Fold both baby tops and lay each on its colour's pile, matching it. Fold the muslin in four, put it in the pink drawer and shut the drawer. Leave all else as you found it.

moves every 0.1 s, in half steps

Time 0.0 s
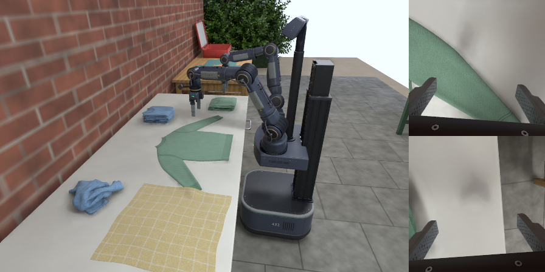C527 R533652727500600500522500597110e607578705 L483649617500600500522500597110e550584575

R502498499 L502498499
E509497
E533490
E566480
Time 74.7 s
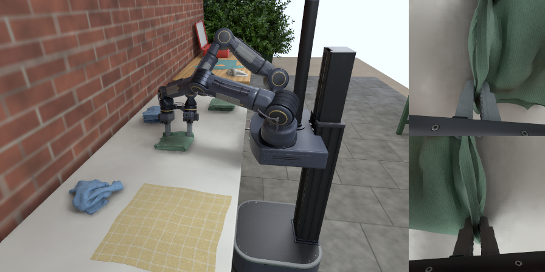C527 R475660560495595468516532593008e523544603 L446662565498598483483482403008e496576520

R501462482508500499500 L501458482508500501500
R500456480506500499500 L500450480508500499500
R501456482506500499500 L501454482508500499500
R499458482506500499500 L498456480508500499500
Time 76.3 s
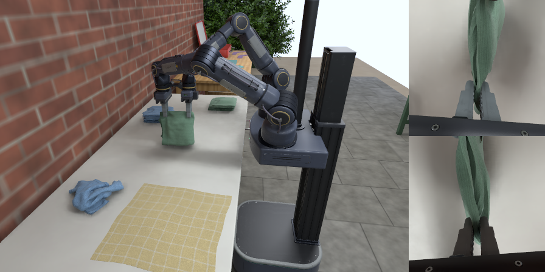C527 R478625546498599488517512598008e539526585 L449625551500600502483502402008e501548493

R522454500506500497500 L522454500506500497500
R526458499508500499500 L527458501506500497500
R531462502508500499500 L531460502506500499500
R536466506510500498500 L536466506506500499500
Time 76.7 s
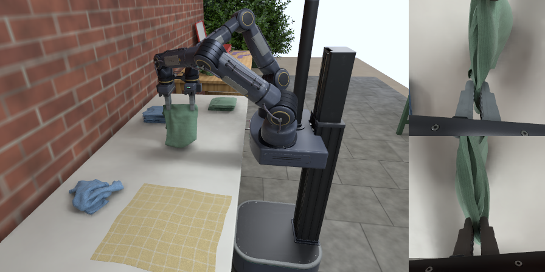C527 R483616546499600493517507598008e545522585 L454616551501600507483507402008e505543489

R541472511510500498500 L539472511506500499500
R542478517510500498500 L542478517506500499500
R542480521510500498500 L544480520506500499500
R543484523508500499500 L543484523506500499500
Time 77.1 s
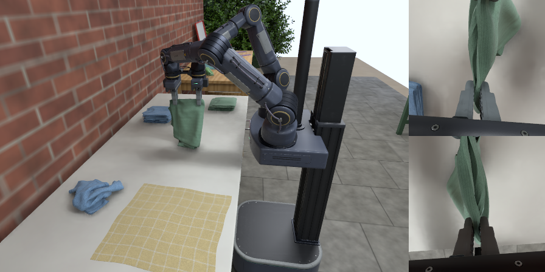C527 R491611550500600500517500599008e552518586 L463611555502599511483511402008e509538487

R544486527508500499500 L541486525506500499500
R542488529508500497500 L542488529506500499500
R540490529509500496500 L542488529506500499500
R540494531510500498500 L540492531506500499500
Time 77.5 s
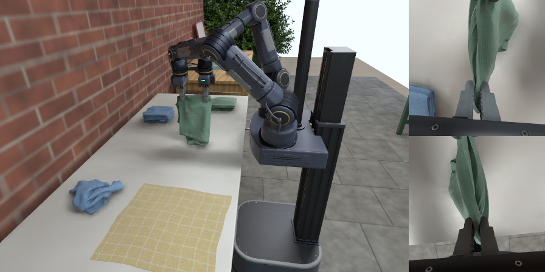C527 R500608556502600506517494598008e559515590 L471609560502599515483515403007e511535487

R537496534510500498500 L537496534508500499500
R535496536510500498500 L535498536508502499500
R533498539510500498500 L533498539508500499500
R532500541510500498500 L532498541508500499500
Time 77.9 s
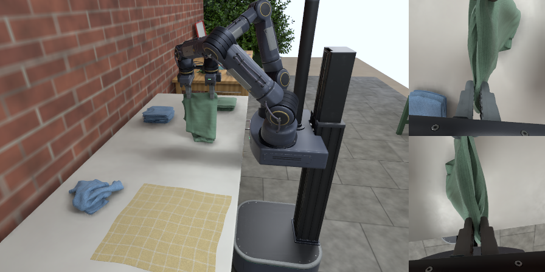C527 R507608563503599512517487598008e565513593 L478608568503598520483520404007e512534489

R530498541510500498500 L528498542506500499500
R525498538510500498500 L525500538506500499500
R520498533508500499500 L520500533506500499500
R515500526506500499500 L515498526
